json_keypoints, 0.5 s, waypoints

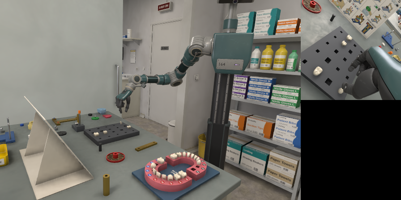R 207 -581 128, 1 -1 -100, 94 -33 2, 15, tips 15 26 124, 15 69 126, 7 43 74, -10 40 66, -21 39 59. Base. Camera 1257 -6 459, -92 -34 -21, -36 93 4
{"arm": {"points": [205.1, -580.4, 247.7, 190.3, -575.7, 127.4, 223.5, -587.3, 128.0], "thumb": [15.0, 25.6, 124.5], "index": [15.4, 68.5, 125.8], "middle": [6.6, 43.0, 73.6], "ring": [-9.8, 40.4, 66.2], "little": [-21.1, 38.7, 59.4]}, "base": [0.0, 0.0, 0.000]}

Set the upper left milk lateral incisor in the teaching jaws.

{"arm": {"points": [180.1, -610.1, 194.1, 165.7, -602.9, 73.9, 196.6, -620.3, 74.4], "thumb": [15.2, 25.4, 124.5], "index": [15.0, 68.5, 125.9], "middle": [6.5, 43.2, 73.5], "ring": [-9.9, 40.3, 65.8], "little": [-20.9, 38.6, 59.4]}, "base": [0.0, 0.1, 0.000]}
